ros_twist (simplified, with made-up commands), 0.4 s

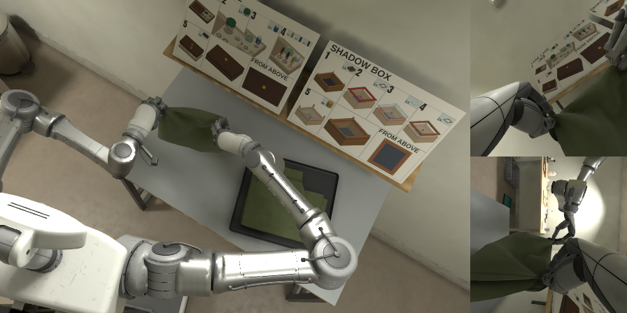R 575 -276 1117, 78 25 -57, -18 97 18, 0, tips 18 49 132, 18 62 136, 5 57 134, -11 54 131. L 579 -62 1117, 63 -9 -77, -77 11 -63, 0, tips 18 -49 132, 25 -62 136, 6 -60 135, -11 -55 131. Base. Camera 42 -335 2322, 34 0 -94, 22 -97 8

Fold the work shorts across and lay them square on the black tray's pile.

right_twist: {linear: {x: 0.003, y: 0.003, z: 0.004}, angular: {x: -0.01, y: -0.04, z: 0.01}}
right_gripper: {position: 0.000}
right_thumb: {thumb_x: 0.000, thumb_y: 0.000, thumb_z: 0.000}
right_index: {index_x: 0.000, index_y: 0.000, index_z: 0.000}
right_middle: {middle_x: 0.000, middle_y: 0.000, middle_z: 0.000}
right_ring: {ring_x: 0.000, ring_y: 0.000, ring_z: 0.000}
left_twist: {linear: {x: -0.002, y: 0.002, z: 0.002}, angular: {x: -0.02, y: -0.02, z: 0.02}}
left_gripper: {position: 0.000}
left_thumb: {thumb_x: 0.000, thumb_y: 0.000, thumb_z: 0.000}
left_index: {index_x: 0.000, index_y: 0.000, index_z: 0.000}
left_middle: {middle_x: 0.000, middle_y: 0.000, middle_z: 0.000}
left_ring: {ring_x: 0.000, ring_y: 0.000, ring_z: 0.000}
cmd_vel: {linear: {x: 0.000, y: 0.000}, angular: {z: 0.000}}
